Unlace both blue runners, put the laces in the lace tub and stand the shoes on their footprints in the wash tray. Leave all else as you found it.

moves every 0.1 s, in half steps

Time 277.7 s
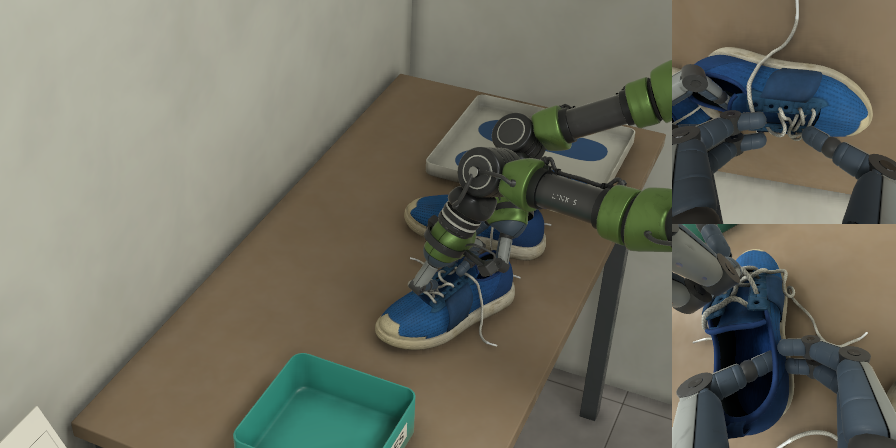C537 R551795611442575468453501588001t500487626i512503628m488507630e646707628 L541785593499593536425523438034t500527629i512475630m488476630e618711528

L512472501
L509462500498502495500
L501460502495506489500
L489468509494512481500
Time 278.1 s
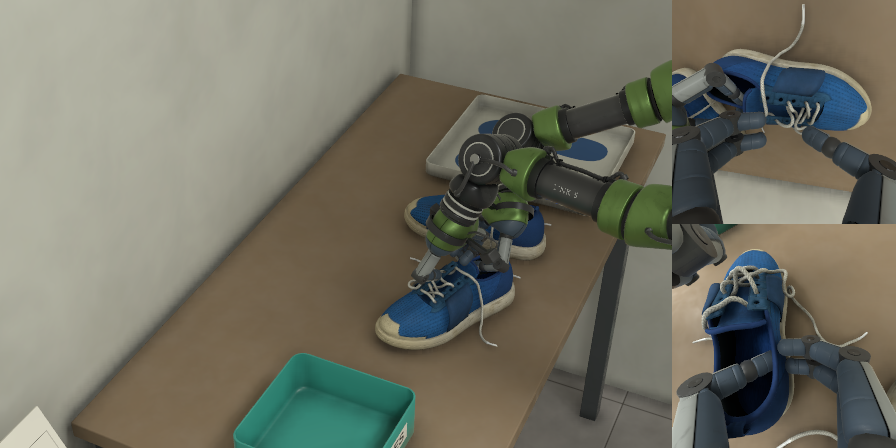C537 R551795611442575468453501588001t500487626i512503628m488507630e646707628 L542779593503594534425525438034t500527629i512475630m488476630e618711528

L479476516492518473500
L472484521490520467500
L470486522489522466500
L469486523488522464500
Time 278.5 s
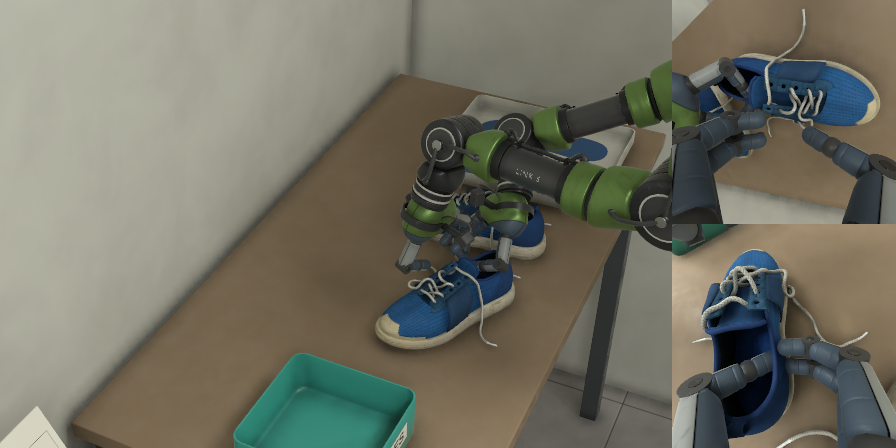C537 R551795611442575468453501588001t500487626i512503628m488507630e646707628 L538777597522593528424535445034t500527629i512475630m488476630e608709536

L471486524489522466500
L480490518493516475500
L489494509
hold
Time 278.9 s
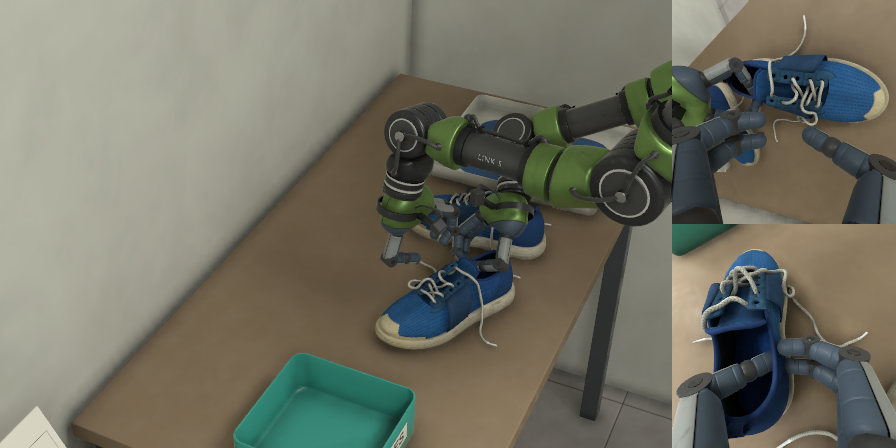C537 R551795611442575468453501588001t500487626i512503628m488507630e646707628 L535776599537590522425543450034t500527629i512475630m488476630e596705544

hold
hold
hold
L506510493504498514500t500492500i500508500m500505500
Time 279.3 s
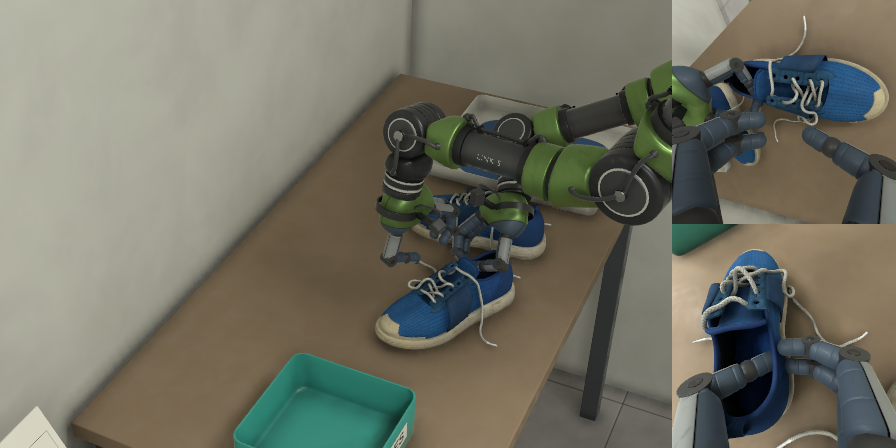C537 R551795611442575468453501588001t500487626i512503628m488507630e646707628 L535775599537590522425543450034t500527629i512475630m488476630e596704544

L510520484506498528500t500490500i500510500
L516530477509498540500t500495500i500505500
L518532477510498542500t500495500i500505500m500505500
L515534484509498535500i500503500m500505500
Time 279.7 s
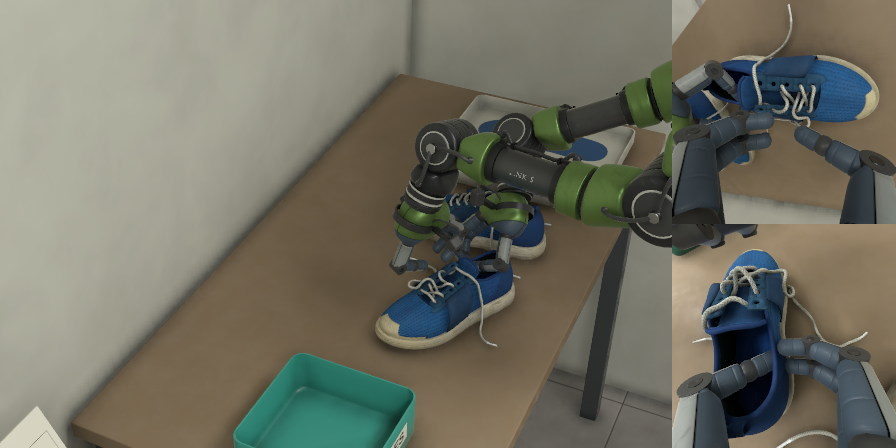C537 R551795611442575468453501588001t500487626i512503628m488507630e646707628 L537780596518595526418530451019t500518629i512483630m488481630e606708537

L512536492507498525500t500499500i500501500m500502500
L508540503t500496498i500503499m500502499
L508540507t500499500i500501500m500502500
L503528507t500496498i500503499m500503499
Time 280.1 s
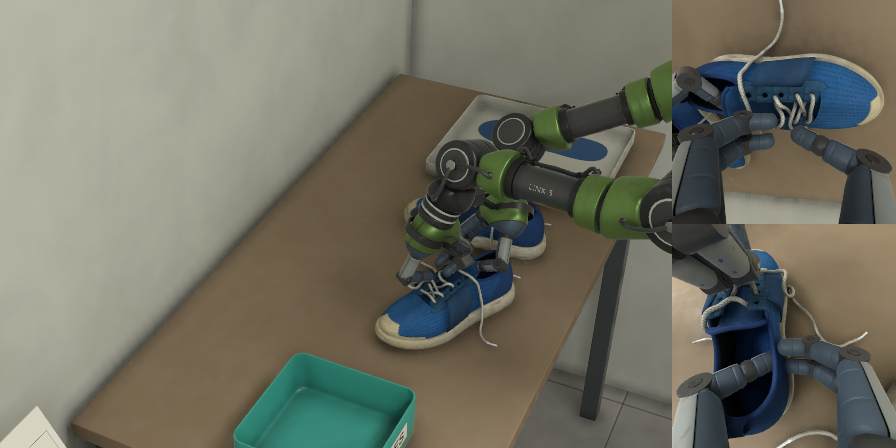C537 R551795611442575468453501588001t500487626i512503628m488507630e646707628 L538786596511595529416524451014t500515628i512485630m488484630e611709534

L502516505t500494497i500505498m500505498
Lt500501501i500500501m500500501
hold
hold
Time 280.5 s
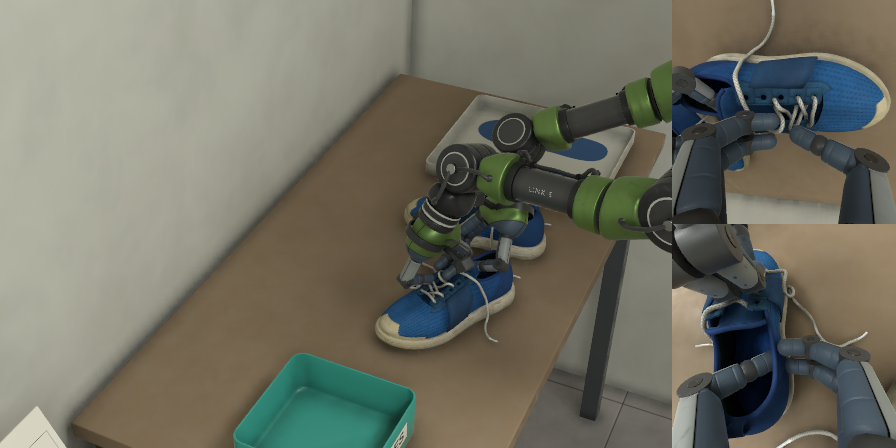C537 R551795611442575468453501588001t500487626i512503628m488507630e646707628 L538788597510595529416524451013t500515629i512486631m488485631e610709534

hold
Li500499500
Lt500496500i500504500m500504500
Lt500495500i500505500m500505500
Li500505500m500505500
Lt500495500i500505500m500505500
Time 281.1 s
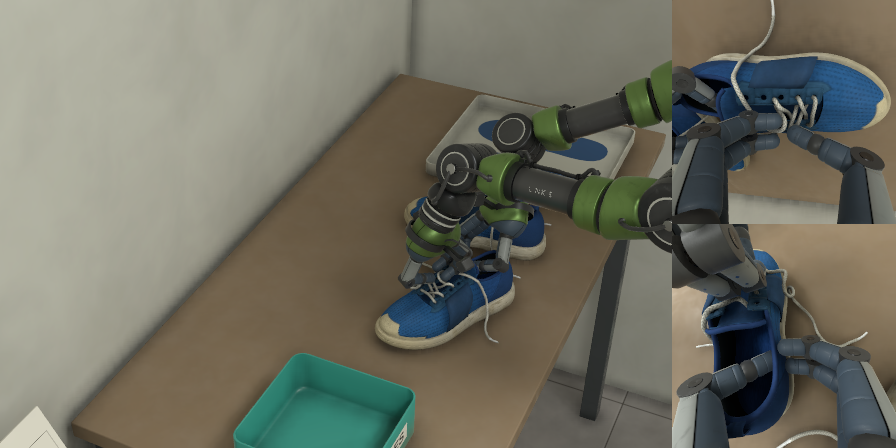C537 R551795611442575468453501588001t500487626i512503628m488507630e646707628 L538788597510595529416524451005t500512629i512489631m488489631e610709534

Lt500495500i500505500m500505500
Lt500495500i500505500m500505500
Lt500495500i500506500m500505500
Lt500495500i500506499m500505500
